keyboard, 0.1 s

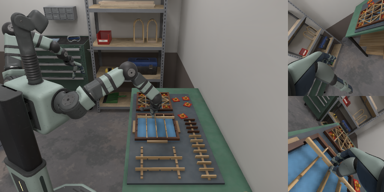R 65 772 1129, 2 100 4, 0 -4 100, 1, tips 13 30 104, 21 44 105, 6 44 106, -8 35 47. L -456 581 1351, 0 100 0, -49 0 -87, 81, tips 13 10 103, 18 -89 104, 3 -89 105, -11 -90 102. Base. Camera 834, 0 48 88, 100 -1 0

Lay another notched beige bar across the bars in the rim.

R> a1 f1 w1 k1 e1 l1 x1
